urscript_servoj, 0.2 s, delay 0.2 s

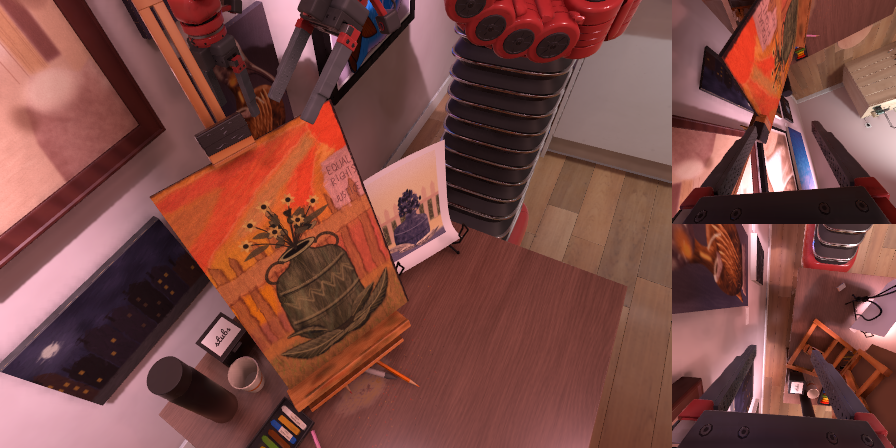R joints 68 37 -29 5 21 -39 -1, 622 -357 418, 0 0 -100, 0 100 0, 80. L joints 12 26 -36 18 -43 -35 -1, 714 -109 555, 74 -20 -65, 36 93 13, 80. Torso joints 763. Camera 1025 206 853, -44 -41 -80, -53 84 -14
servoj([1.1853, 0.6486, -0.5141, 0.0814, 0.3652, -0.6887, -0.0097]) # right
rq_move(0) # right
servoj([0.2027, 0.4537, -0.6300, 0.3103, -0.7571, -0.6178, -0.0156]) # left
rq_move(0) # left
set_torso([0.763])

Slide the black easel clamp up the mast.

servoj([1.1809, 0.6492, -0.5124, 0.0808, 0.3660, -0.6887, -0.0087]) # right
servoj([-0.1067, 0.3864, -0.6382, 0.3469, -1.2083, -0.5340, -0.2969]) # left
